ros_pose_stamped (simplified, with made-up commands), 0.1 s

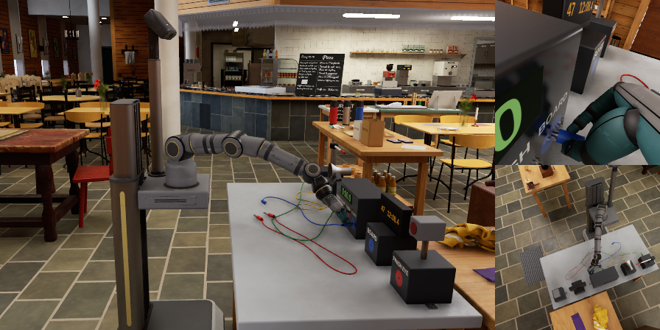R 667 -366 51, 54 0 -84, 0 -100 0, 1, tips 9 30 104, 13 49 106, 5 38 52. Base. Camera 216 -1753 588, 7 97 -23, 100 -6 2
pose: {position: {x: 0.6667, y: -0.3663, z: 0.0506}, orientation: {x: 0.960, y: -0.001, z: 0.281, w: 0.000}}
gripper: {position: 0.0008}
thumb: {thumb_x: 0.0093, thumb_y: 0.0303, thumb_z: 0.1036}
index: {index_x: 0.0131, index_y: 0.0495, index_z: 0.1058}
middle: {middle_x: 0.0052, middle_y: 0.0379, middle_z: 0.0523}
base: {forward: 0.0000, left: 0.0000, turn_left: 0.000}

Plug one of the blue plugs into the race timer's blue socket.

pose: {position: {x: 0.6701, y: -0.3620, z: 0.0506}, orientation: {x: 0.959, y: 0.001, z: 0.283, w: -0.001}}
gripper: {position: 0.0000}
thumb: {thumb_x: 0.0177, thumb_y: 0.0529, thumb_z: 0.0938}
index: {index_x: 0.0181, index_y: 0.0245, index_z: 0.0939}
base: {forward: 0.0000, left: 0.0001, turn_left: 0.000}
